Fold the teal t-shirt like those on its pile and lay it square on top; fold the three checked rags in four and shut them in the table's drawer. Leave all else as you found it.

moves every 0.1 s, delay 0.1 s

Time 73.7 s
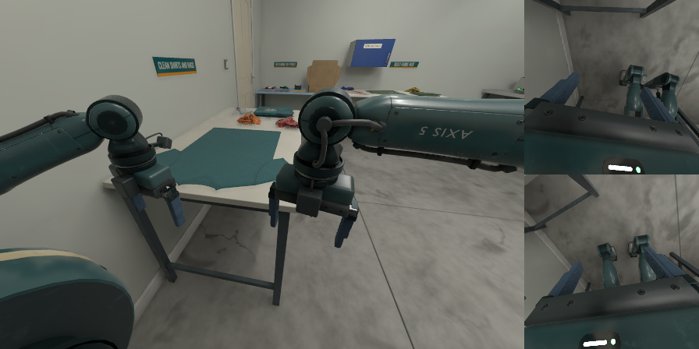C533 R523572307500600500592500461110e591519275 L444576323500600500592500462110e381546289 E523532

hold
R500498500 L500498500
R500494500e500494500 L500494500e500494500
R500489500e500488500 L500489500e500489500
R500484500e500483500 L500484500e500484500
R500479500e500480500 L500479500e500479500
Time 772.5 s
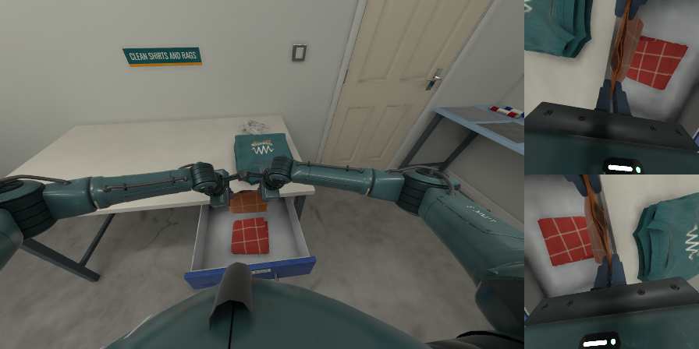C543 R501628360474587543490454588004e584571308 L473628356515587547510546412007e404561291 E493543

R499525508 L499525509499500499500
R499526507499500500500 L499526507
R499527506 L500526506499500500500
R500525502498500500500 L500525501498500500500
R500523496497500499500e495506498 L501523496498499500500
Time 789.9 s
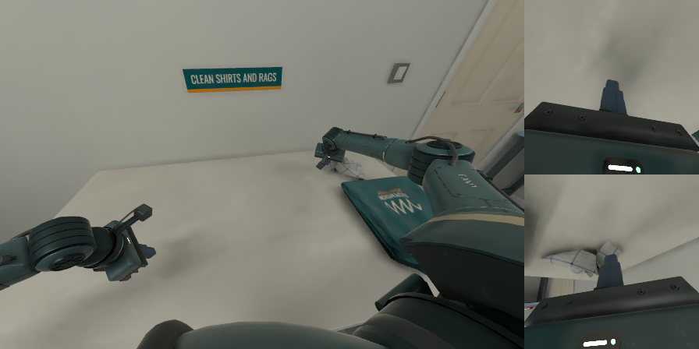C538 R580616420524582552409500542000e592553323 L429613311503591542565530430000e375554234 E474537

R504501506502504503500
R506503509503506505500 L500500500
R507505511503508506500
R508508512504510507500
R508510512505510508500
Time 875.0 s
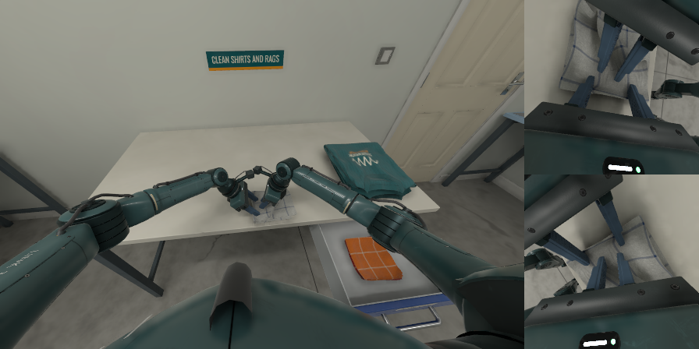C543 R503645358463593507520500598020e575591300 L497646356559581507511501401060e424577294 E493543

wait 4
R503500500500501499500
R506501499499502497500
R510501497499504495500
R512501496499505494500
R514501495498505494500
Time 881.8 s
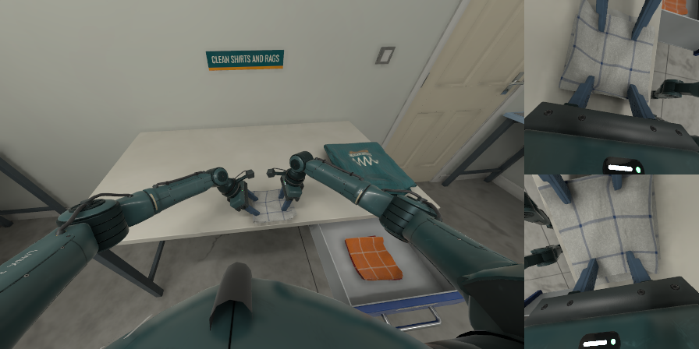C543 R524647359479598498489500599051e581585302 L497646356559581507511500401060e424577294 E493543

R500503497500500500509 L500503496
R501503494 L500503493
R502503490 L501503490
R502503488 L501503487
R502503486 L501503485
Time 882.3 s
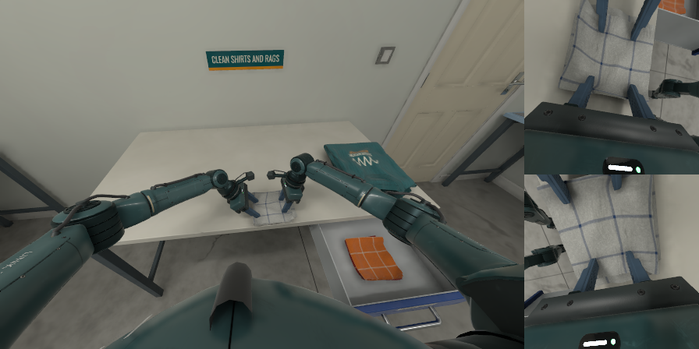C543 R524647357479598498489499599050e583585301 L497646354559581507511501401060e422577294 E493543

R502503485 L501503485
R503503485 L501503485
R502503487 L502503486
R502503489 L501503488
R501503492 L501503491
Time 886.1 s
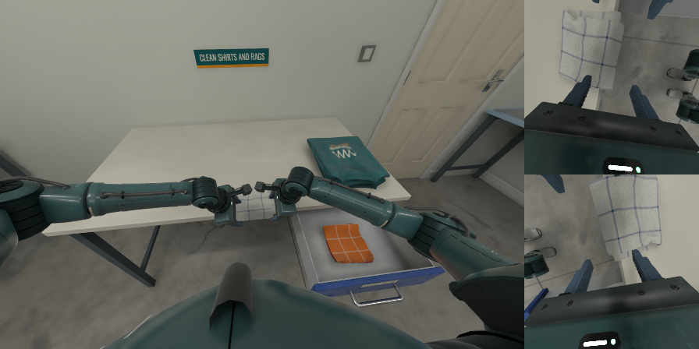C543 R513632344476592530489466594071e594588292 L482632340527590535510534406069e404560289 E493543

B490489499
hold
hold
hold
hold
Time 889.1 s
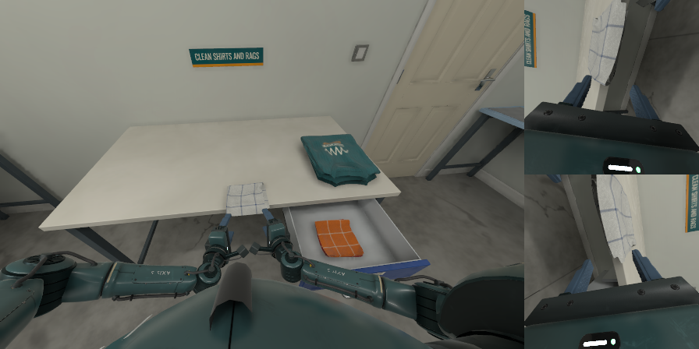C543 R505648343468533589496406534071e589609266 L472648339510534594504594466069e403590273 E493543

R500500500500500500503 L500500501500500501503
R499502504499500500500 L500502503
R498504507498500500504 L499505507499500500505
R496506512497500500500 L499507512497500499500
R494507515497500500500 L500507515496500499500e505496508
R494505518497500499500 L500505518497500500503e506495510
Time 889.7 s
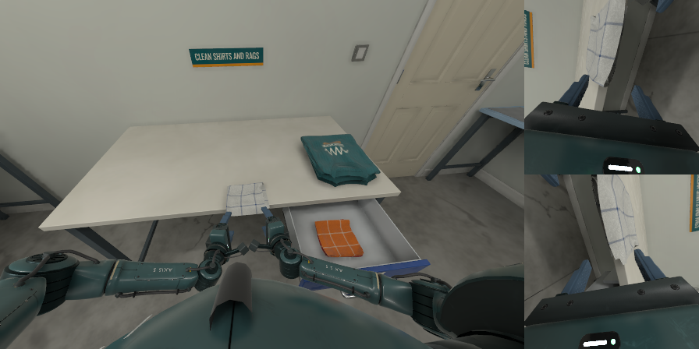C543 R504649345468536588496407536078e588609268 L471649342510535593504593464077e404590274 E493543

R494503520497500499500 L500503520498500500500
R493501522 L501501523498500500500
R493500523499500500503 L500500524498500500500
R494500523499500500500 L500500524498500500500
R495500522498500500500 L500500523
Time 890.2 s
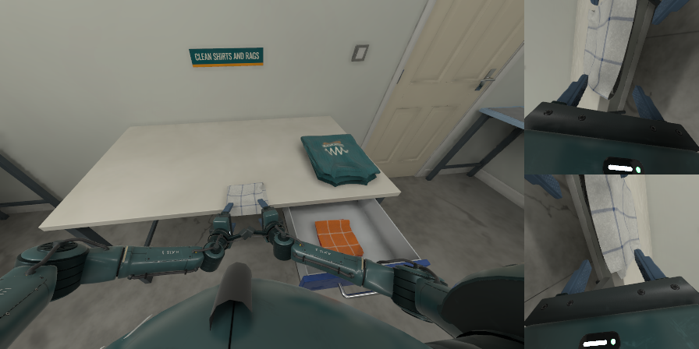C543 R501651356469539587495408540079e581608275 L472651353510539591505592460080e408588279 E493543

R496500518e492494515 L500500519499500500500
R497500513499500500481 L500501513499500500482
R498504508 L500503508499500500500
R499506504 L500506505
R500505502
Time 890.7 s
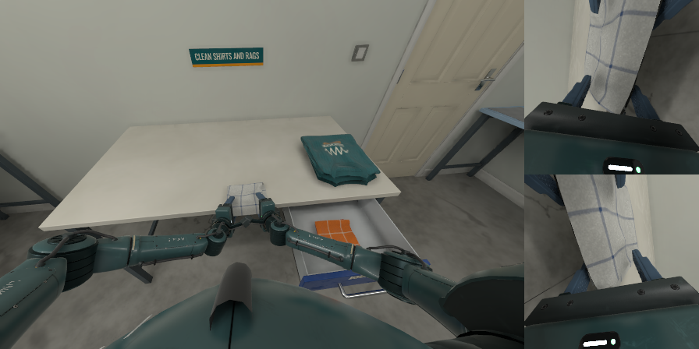C543 R499651365469541586495409542071e577606281 L472651361510541591505591458071e411587282 E493543

L500502500
hold
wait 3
R500500499
hold
hold
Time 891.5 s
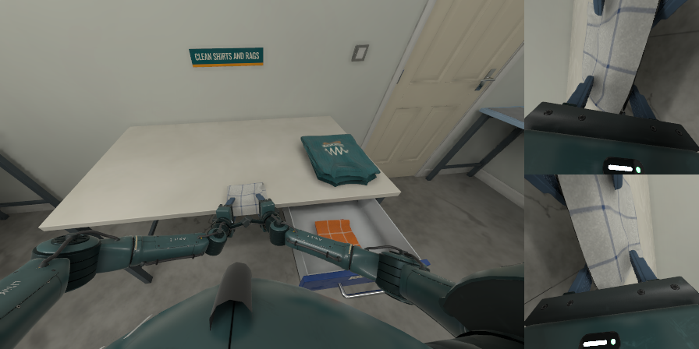C543 R499653366469541586495409542062e576607281 L472653362510541590505591458062e412588282 E493543

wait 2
R500501500 L500501500
R500502500
R500502500 L500502500
R500502500
L500502500
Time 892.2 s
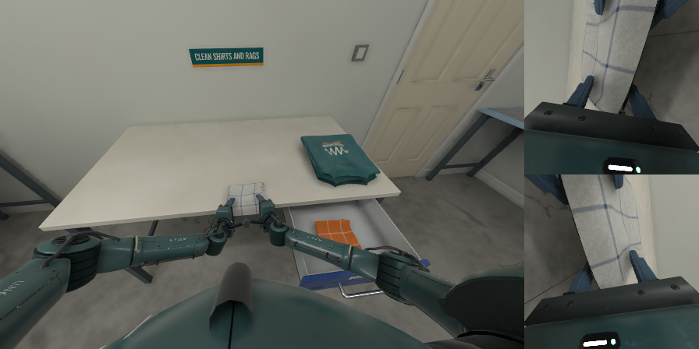C543 R499653365469541586495409542062e576607281 L471653362510541590505591458062e412588282 E493543

R500502500
L500501500
R500502499 L500501499
R500502498 L501502498
R500502497 L501502497
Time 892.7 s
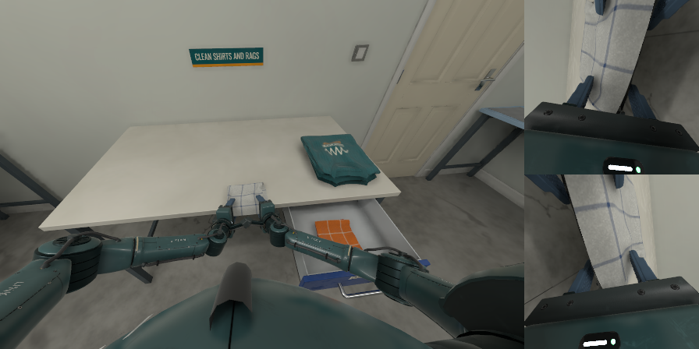C543 R499654365469541586495409542062e576607280 L472654362510541590505591458062e412588281 E493543

R500502496 L500501496
R501502495 L500502496
R501502496 L500502496
R501502497
hold
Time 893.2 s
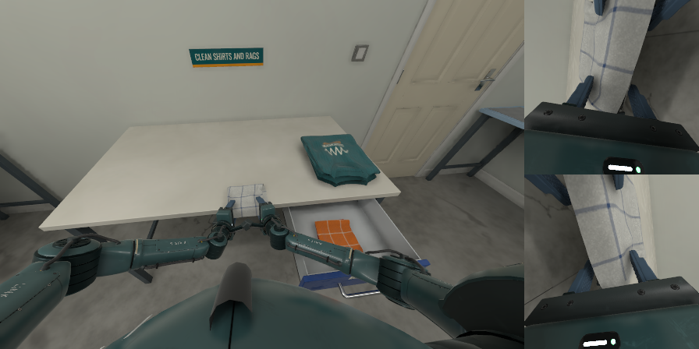C543 R499655363469540586496409541062e576608279 L472654360510541591505591458063e412589281 E493543

R500502500499500499500
R500502500
hold
hold
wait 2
R501499503499500500506 L500498502499500499505
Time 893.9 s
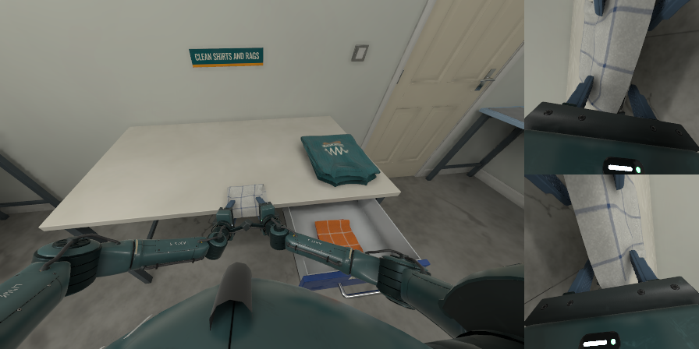C543 R499655363469541586495409541062e576608279 L472654360510541591505591459063e412589281 E493543

R501496505 L500495504
R500493506500500500500 L499492505500500500500
R500493504501500500500 L500493503501500500500
R500494498502500500500 L500494498502500500500
R501495493503500501492 L501495493503500500492
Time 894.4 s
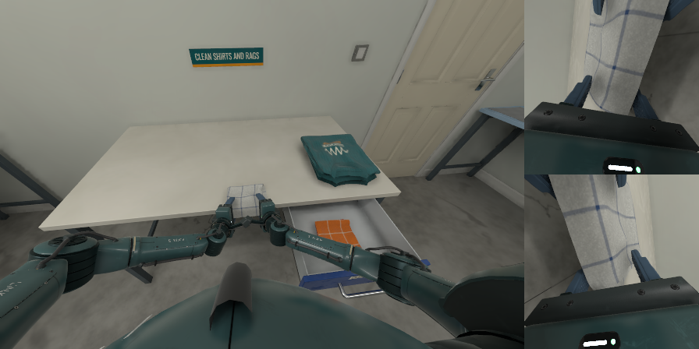C543 R499652365469541586495409541068e577607280 L472652361511541591505591459068e411588281 E493543

R501496490503500501500 L501496490
R501497490502500500487 L501497490502500501487
R501497491502500500500 L501497491503500501500
R502497491503500500488 L501497491503500500488
R502497492 L501497491502500500500
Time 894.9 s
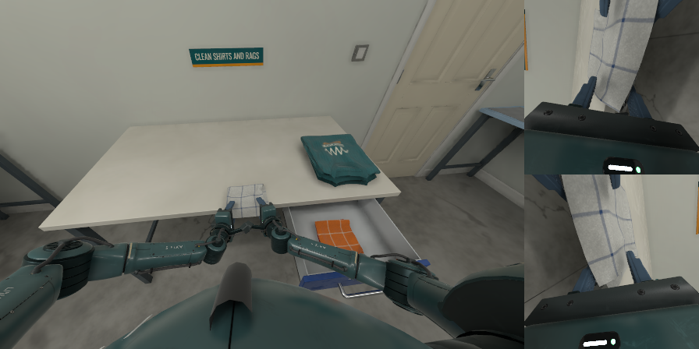C543 R500650360469536588496407537048e579608277 L472650356510536593504593463048e409589279 E493543

R501495492502500501484 L501496492502500500483
R500495495 L501496495
R500496497501500500484 L500496497501500500483
R500497499 L500496499
R500498499500500500482 L500497500500500500491
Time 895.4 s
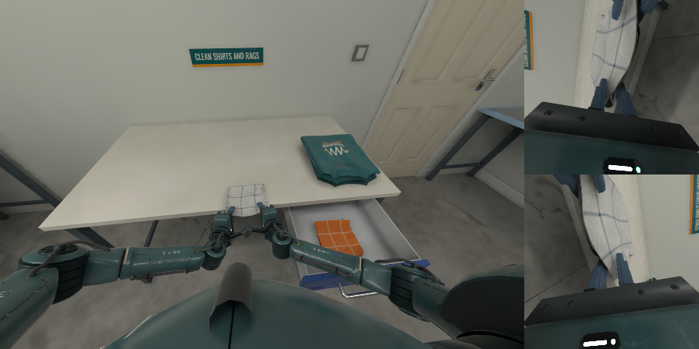C543 R500648357468534589496406534015e581609275 L473648353510534593504594465014e408590277 E493543

L500499501500500500493
R500500500
L500501500500500500495
hold
hold
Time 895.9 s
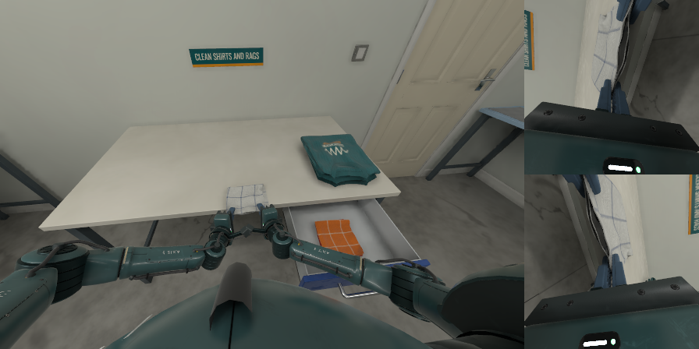C543 R500647357468533589496406534004e581609275 L473647354510534594504594466004e408589278 E493543

hold
R500497501497500499500 L500496500497500500500e498493505
R500491501494500499500 L500489501494500500500
R500483502492500499500 L499482503492500499500
R500477503490500499500 L499478503490500499500
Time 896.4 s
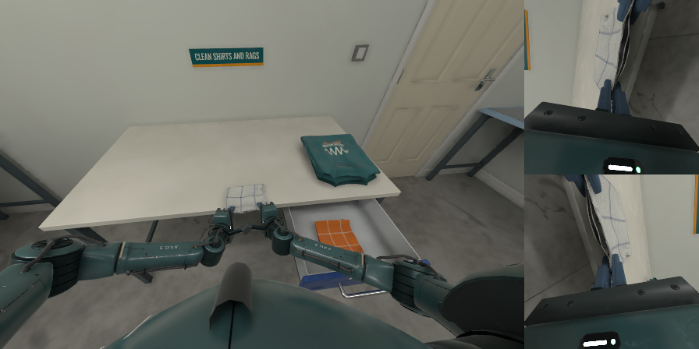C543 R500645357469539587496408539004e582607276 L473644354510539592505592461004e407587279 E493543

R499474504488500498500 L499475504488500499500
R500474504486500498500 L500474504486500499500
R499474503485500498500 L499474504485500498500
R499474503485500498500 L500474503485500498500
R499473501485499498500 L500473502485500499500e494466512
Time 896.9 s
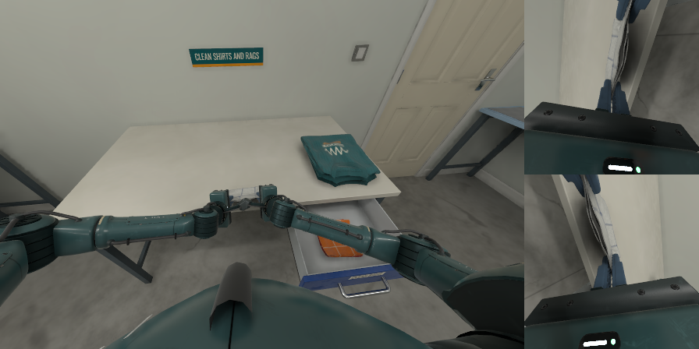C543 R500631359471559575493420560004e585599287 L472631356512559580507580440004e401574284 E493543

R500472500485499498500 L500473499485500499500e496466511
R501472498485500498500 L500473497485500498500e497468509
R500472497486500498500 L500472497485500498500
R500473496486500499500 L500474496485500499500
R500475494487500499500 L500476494487500499500
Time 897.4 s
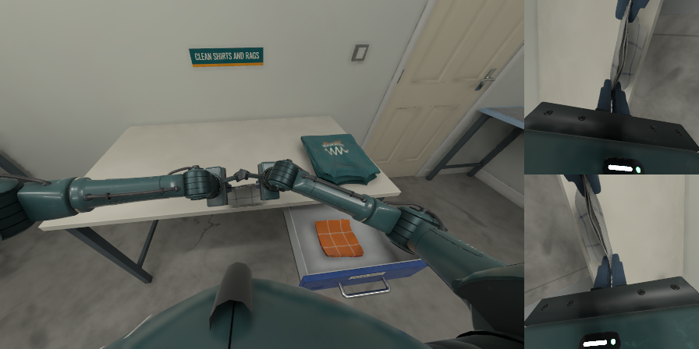C543 R500616359472577557491438578004e583589298 L472615355514577562509561422004e399557289 E493543

R501480486489500498500e497485511 L501480487489500499500
R503483480492500499500 L502484480491500499500
R503488479494500499500 L503488479494500499500
R502493483495500499500 L502493482495500500500
R501496491 L500497490
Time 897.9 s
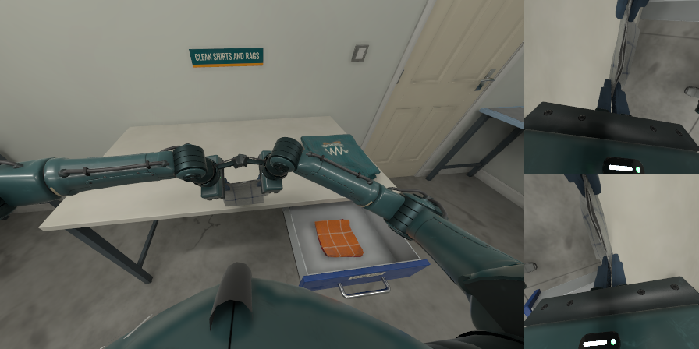C543 R501607350474586544490452587004e582583302 L473606347516586549510548413004e397549289 E493543

L500499497
hold
hold
R500500500
hold
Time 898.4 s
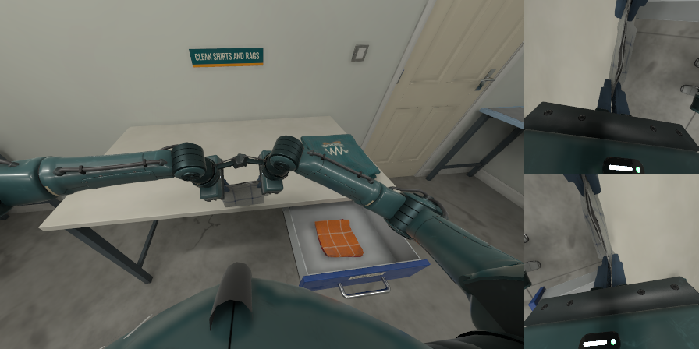C543 R501606349474587543490453588004e583583302 L474606345515587547510546412004e397549289 E493543

hold
hold
hold
hold
hold
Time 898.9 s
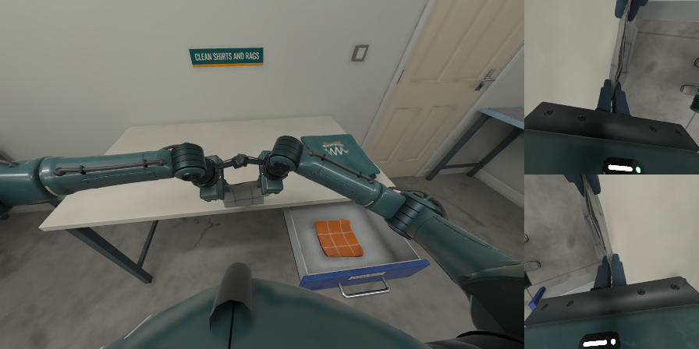C543 R501606349474586543490453588004e583583302 L474606345515587547510546412004e397549289 E493543

hold
hold
hold
hold
hold
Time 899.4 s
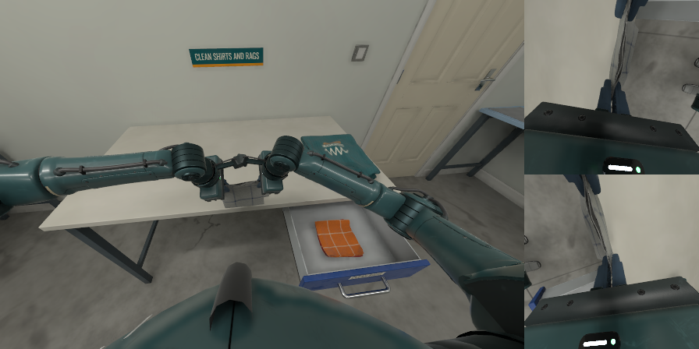C543 R501606349474586543490453588004e583583302 L474606345515587547510546412004e397549289 E493543

B500498500
B499494500
B499490500
B498487500
B498484500
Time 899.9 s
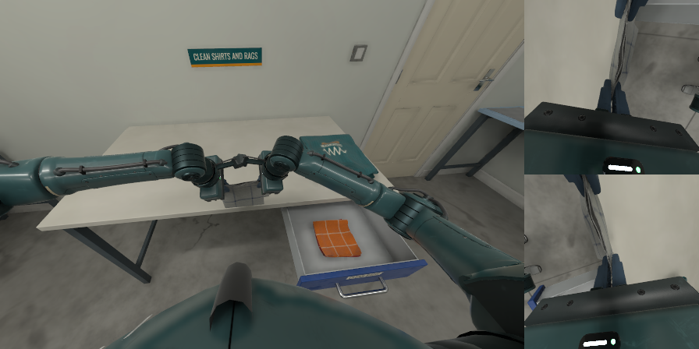C543 R501606349474586543490453588004e582583302 L474606345515587547510546412004e396549289 E493543

B497480500
B497477500
B496474500
B496472501
B495470501
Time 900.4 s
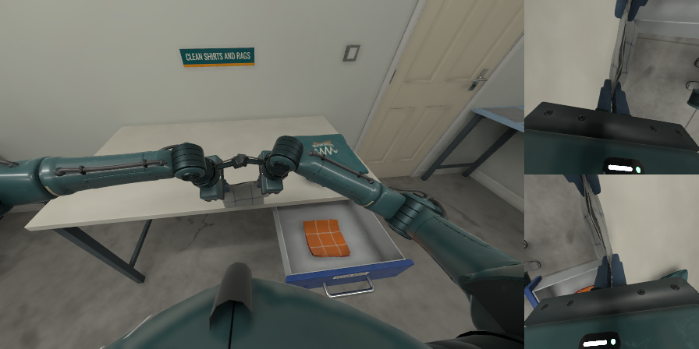C543 R501606349474587543490453588004e581583302 L474606345515587547510546412004e396549289 E493543

B495467500
B495465500
B495464500
B495463500
B495461500
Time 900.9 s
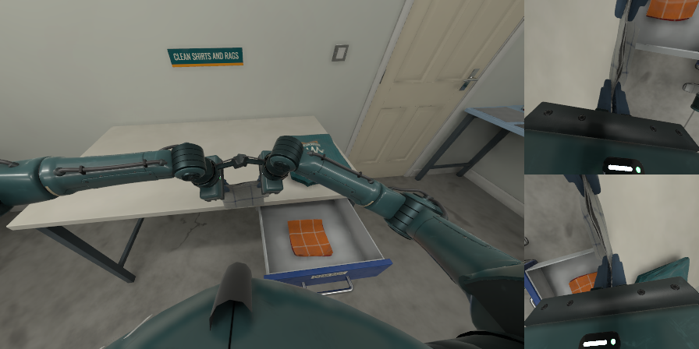C543 R501606349474586543490453588004e580583302 L473606345515587547510546412004e395549289 E493543

B494460501
B494460501
B494460500
B494461500
B494461500
